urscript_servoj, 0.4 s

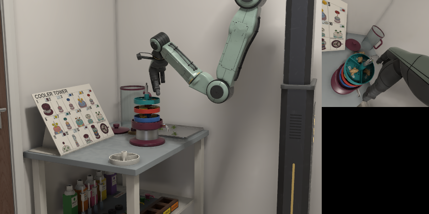R joints 3 12 121 -35 -110 38, 537 -127 256, -6 -3 -100, 47 -88 -1, 79, tips 20 -12 148, 20 118 150, 8 52 89, -13 48 80. Torso joints 760. Camera -238 1842 548, 35 -92 -17, -93 -36 -1
servoj([0.0568, 0.2030, 2.1116, -0.6083, -1.9233, 0.6679])
rq_move(81)
set_thumb([0.020, -0.012, 0.148])
set_index([0.020, 0.118, 0.150])
set_middle([0.008, 0.052, 0.089])
set_ring([-0.013, 0.048, 0.080])
set_torso([0.760])

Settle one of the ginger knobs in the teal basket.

servoj([0.1671, 0.1826, 2.1628, -0.3470, -1.7725, 0.3302])
rq_move(122)
set_thumb([0.020, 0.003, 0.148])
set_index([0.020, 0.108, 0.150])
set_middle([0.008, 0.052, 0.090])
set_ring([-0.013, 0.048, 0.079])
